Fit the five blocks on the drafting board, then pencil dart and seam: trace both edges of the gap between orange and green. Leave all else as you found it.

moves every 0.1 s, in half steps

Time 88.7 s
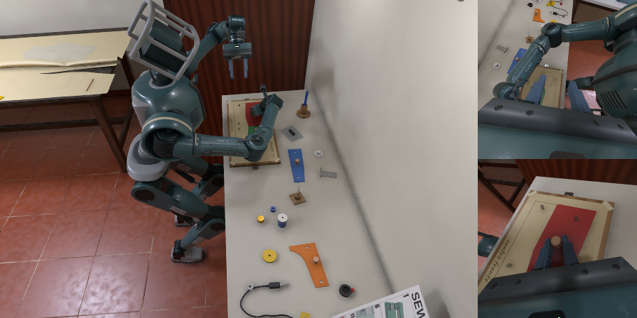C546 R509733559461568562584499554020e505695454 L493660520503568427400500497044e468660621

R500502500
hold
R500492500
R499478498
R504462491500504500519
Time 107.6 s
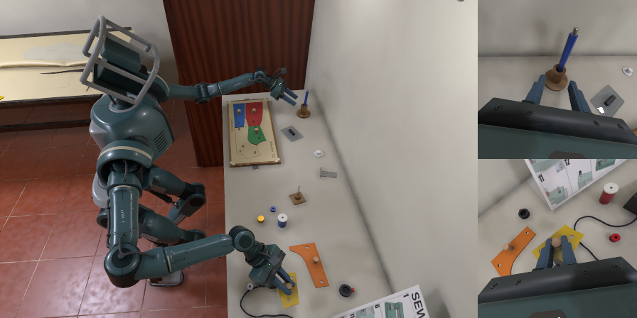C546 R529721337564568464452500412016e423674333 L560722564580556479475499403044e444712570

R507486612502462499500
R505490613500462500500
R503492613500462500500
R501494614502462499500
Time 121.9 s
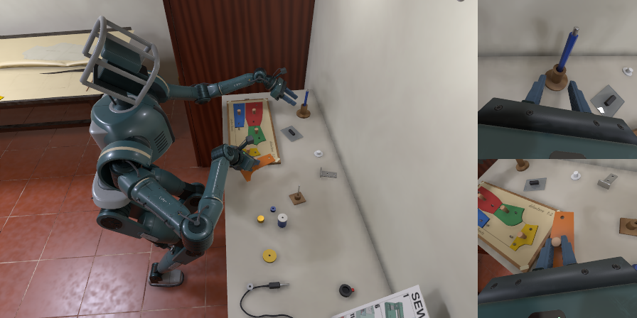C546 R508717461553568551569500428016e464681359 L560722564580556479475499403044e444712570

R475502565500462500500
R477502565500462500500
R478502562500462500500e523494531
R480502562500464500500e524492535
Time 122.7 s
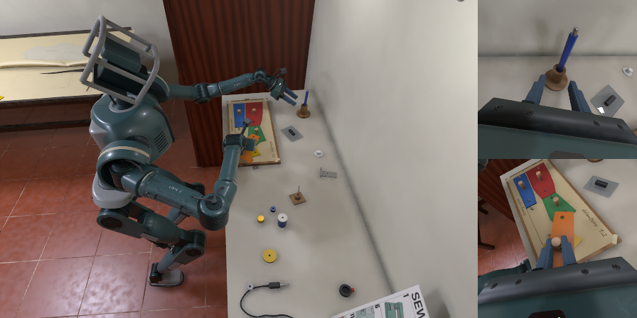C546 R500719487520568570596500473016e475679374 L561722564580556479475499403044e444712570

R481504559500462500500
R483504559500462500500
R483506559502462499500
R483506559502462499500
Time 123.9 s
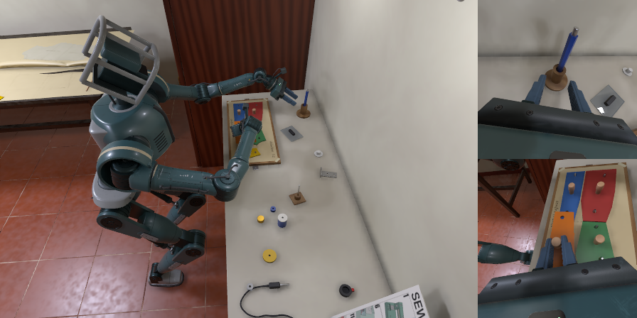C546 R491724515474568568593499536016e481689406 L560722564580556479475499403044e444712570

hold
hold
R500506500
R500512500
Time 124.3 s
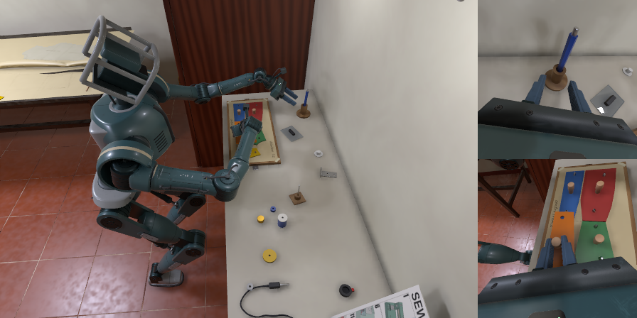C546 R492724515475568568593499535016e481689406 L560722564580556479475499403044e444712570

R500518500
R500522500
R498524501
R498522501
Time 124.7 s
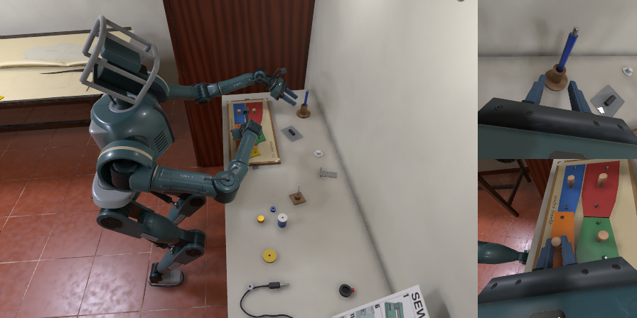C546 R492729515475568568593499535016e481691406 L560722564580556479475499403044e444712570

R500520500
R500518500
R500516500
R500512500
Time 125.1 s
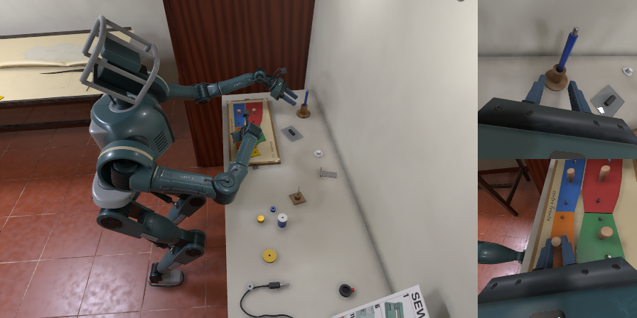C546 R492733515475568568594499535016e480693406 L560722564580556479475499403044e444712570

R500506500
hold
hold
R500504500500500500510
R500504500500500500509
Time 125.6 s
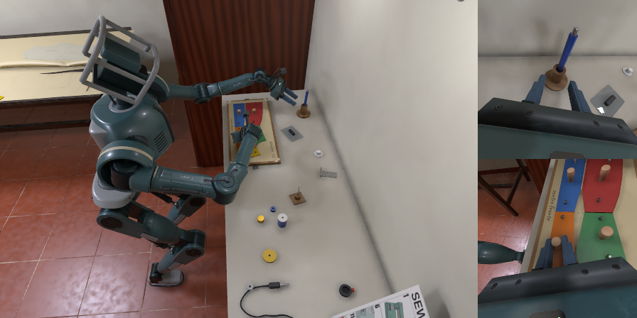C546 R492733515475568568594499535018e480694407 L560722564580556479475499403044e444712570

R500504500
hold
R500496500 L501500498501500504500
R500480500 L502498493502502508500
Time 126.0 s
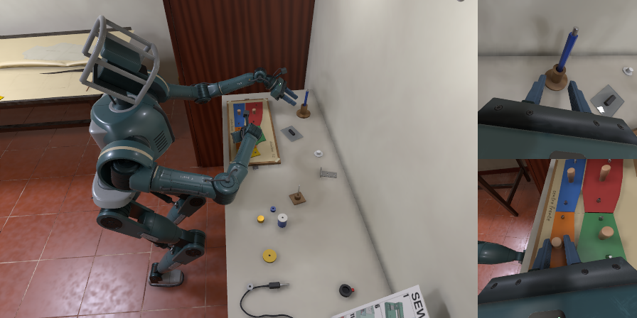C546 R492733515475568568594500535025e480694406 L561722564579558479475499403044e445712570

R494462500 L505494488505502511500
R482450497 L505494488506502513500
R463446496500500500519 L504496491503502510500
R443450495 L501498496501500504500
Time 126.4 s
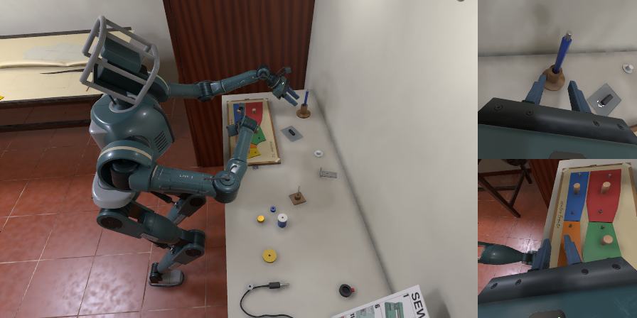C546 R488723514475568569594499535027e481688404 L562721562574564480474500404044e449708569

R424464495 L499500498501500502500
R411480494e503472481
R405494494499500502500
R407506493
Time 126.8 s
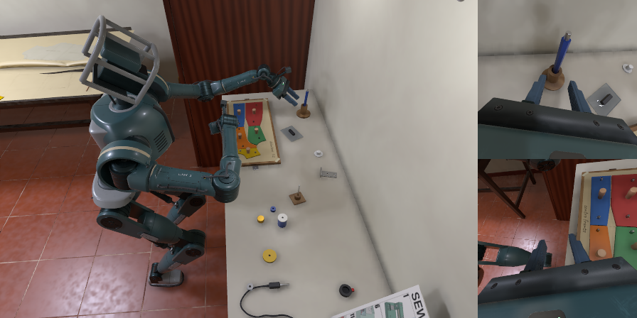C546 R467718513475569568594500535044e482683400 L561721561574564480474500404044e449708568

R417516492
R434518494
R453516497
hold
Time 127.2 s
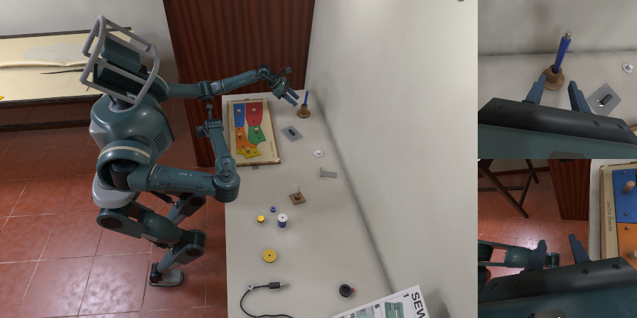C546 R454722512475569568594500535044e482682400 L561721561574564480474500404044e449708568

R496502501
hold
hold
hold
L511504501500500500488
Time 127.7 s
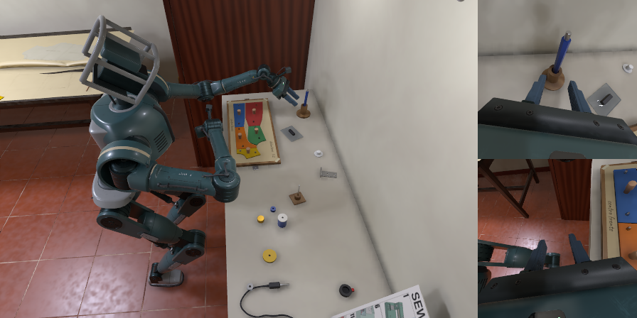C546 R454722512475568568594500535044e482683401 L561721561574564480474500404044e449708568

L521506500
L530506496
L534506495
L534506495
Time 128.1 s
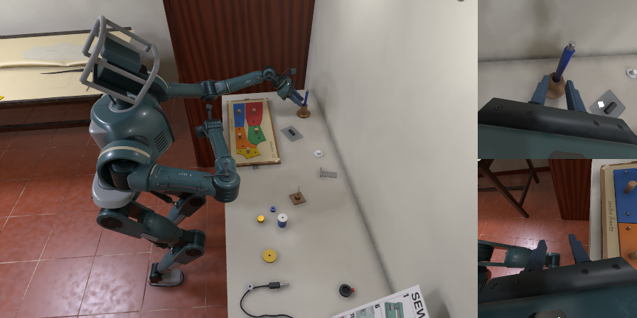C546 R454722512475568568594500535044e482683401 L567722561574564480474500404032e454705565

L529506494
L525504493
L519502495
L512500497
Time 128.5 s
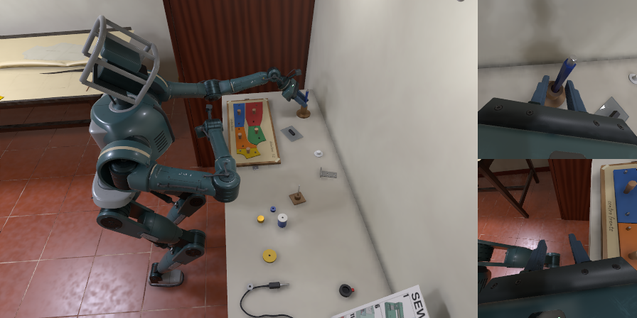C546 R454722512475568568594500535044e482683401 L573723560574564480474500404032e459701560

hold
hold
L498500501500500500468
hold
hold
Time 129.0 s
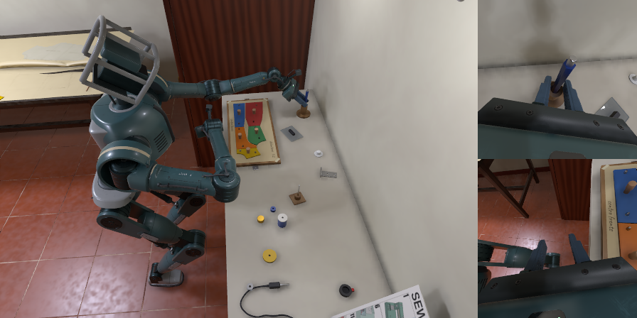C546 R454722512475568568594500535044e482683401 L573723560574564480474500404020e459701560

hold
hold
hold
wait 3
R508498477500506500500 L502484501
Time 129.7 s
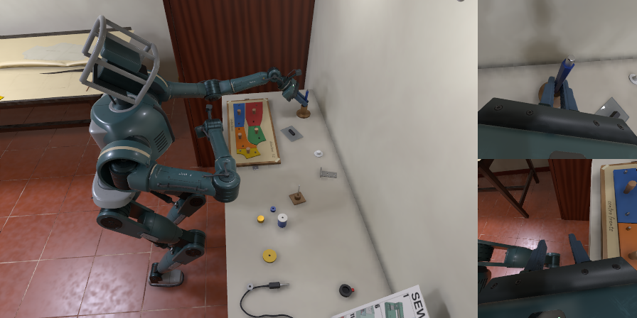C546 R454722512475568568594500535044e482683401 L573723560574564480474500404012e459701560

R516494452500514500500 L502466501
R524492429502522499500 L499450498
R527492418500526500500 L495446497
R530492408501528502500 L484446496e496496509
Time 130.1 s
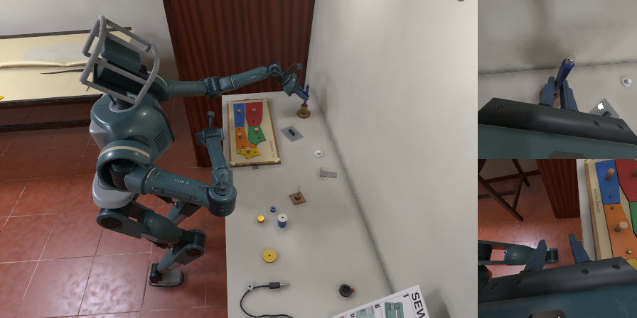C546 R459721498485568572598499520044e479681384 L573714560574564480474500403012e460697561

R532492406501530502500 L468450488
R533492403500530500500e443488393 L447460482500502500500
R533492403500530500500e434482398 L429468476
R532490406500530500500 L415480470498504501500
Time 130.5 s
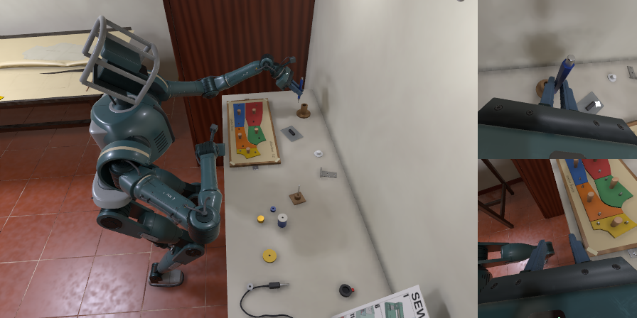C546 R467719477502567574600500498044e466679361 L562705556574564480473501404012e454702567

R534490405500530500500 L405486466498504501500
R532492408500528500500 L403492467498504501500
R531492410500528500500 L403496465498504501500
R526494424500524500500 L403500465500504500500
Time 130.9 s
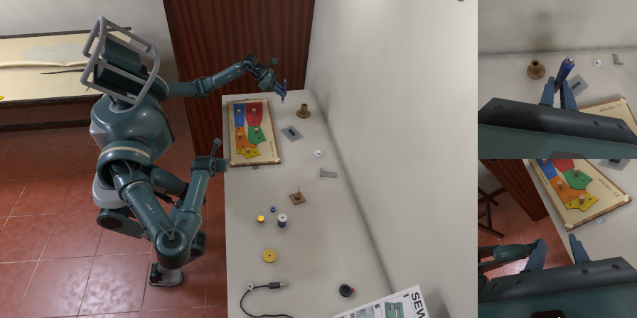C546 R474716457518567572597500476044e447677344 L542703548573564477471500404012e441709576

R521496440500518500500 L405502466500504500500
R512498468500510500500 L405508466498504501500e439518526
L405512466498504501500e436516522
R502500499 L407520466498504501500e434514523
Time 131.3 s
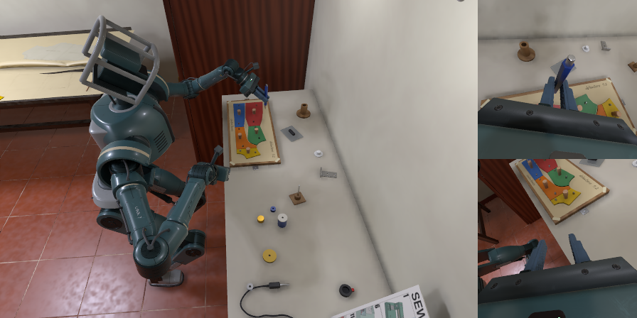C546 R476716449524567571595500468044e439675339 L521704541573564476468500405012e427713582

L412526469501504502500e433512521
L424534474501504502500
L440538479
L463538486498502501500
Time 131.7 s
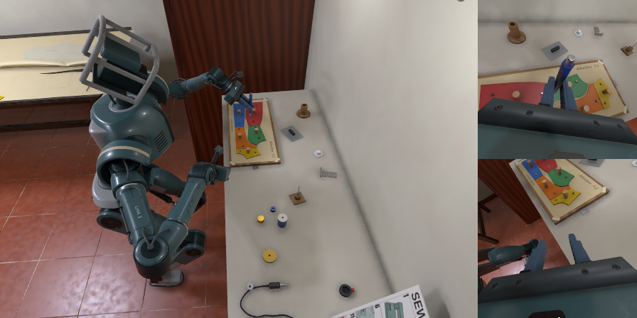C546 R476716449524567571595500468044e439675339 L505711535572564474466500406012e413715586

L481532491
L493518498
L498506501
hold
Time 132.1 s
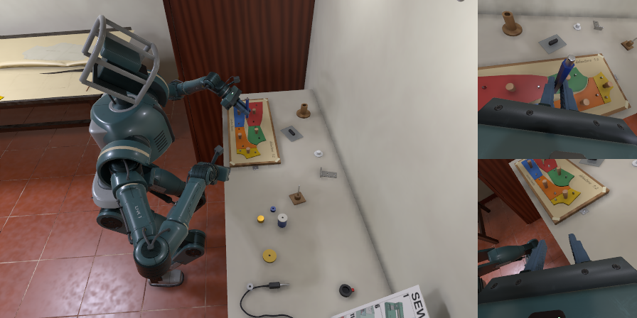C546 R476716449524567571595500468044e439675339 L503715533572564473465500406012e409717586

L500500500
hold
L500506500499500498500
L499512498
L498518499501500496500
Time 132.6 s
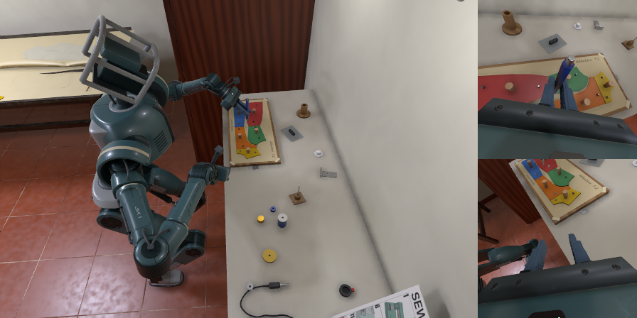C546 R476716449524567571595500468044e439675339 L502716533572564473465500406012e408717585

L499520498501500496500
L500520500499500496500
L500518500
L502512499
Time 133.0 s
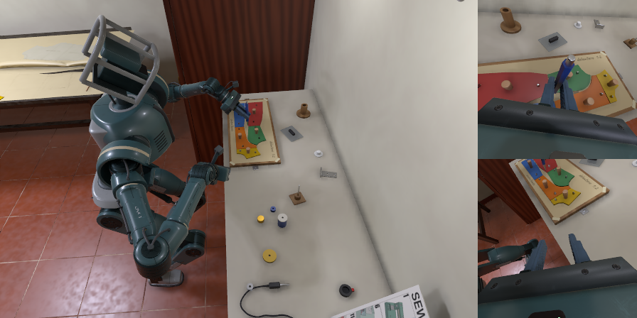C546 R476716449524567571595500468044e439675339 L502720533574561473465501406012e404719584

L502510499
L504506499
L502506499
L502504499
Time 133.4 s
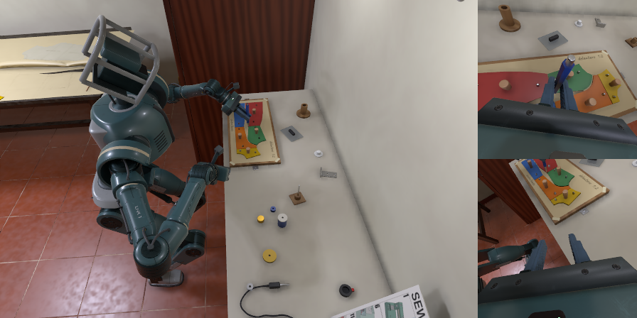C546 R476716449524567571595500468044e439675339 L503722533574561473465501406012e404720584

hold
hold
L501504496
L501504489
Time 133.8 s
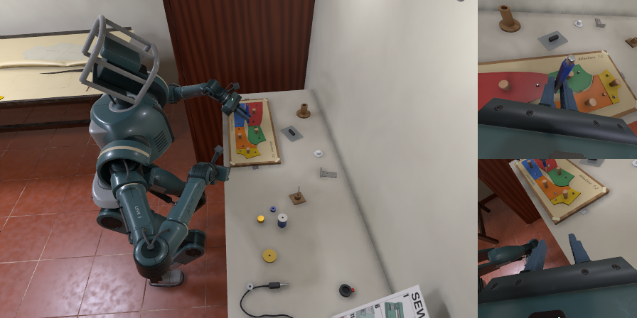C546 R476716449524567571595500468044e439675339 L503722532574561473465501406012e404720584

L499504482
L498504478
L499504473
L498504471
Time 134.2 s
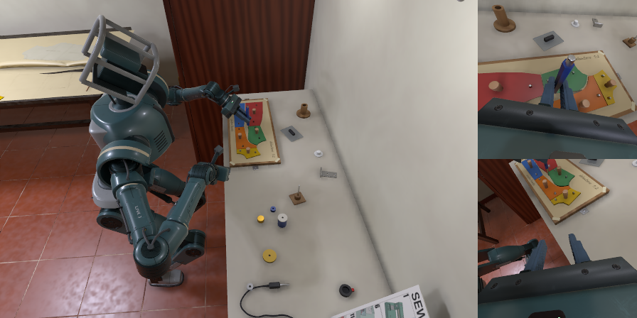C546 R476716449524567571595500468044e439675339 L503722528574561473465501406012e406722582

L498504471
L498504471
L498504469498500501500
L498502469
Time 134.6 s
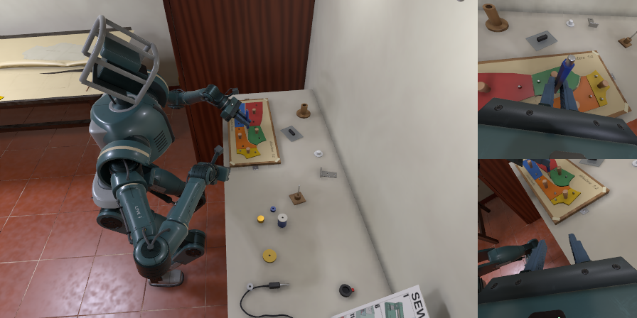C546 R476716449524567571595500468044e439675339 L503722523575561473465501406012e410725578

L498502471
L498502471
L498502471500500500500
L498502471
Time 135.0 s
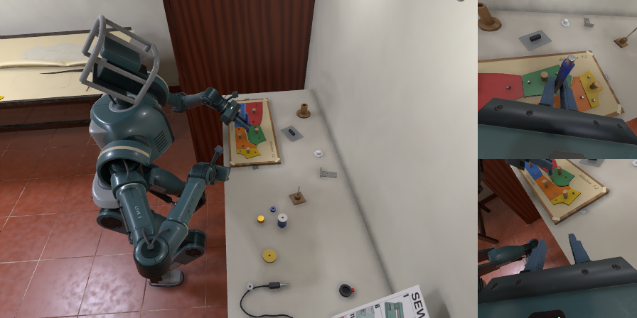C546 R476716449524567571595500468044e439675339 L502723516575561473465501406012e413728575

L499502473
L501502475
L502502477
L505502480
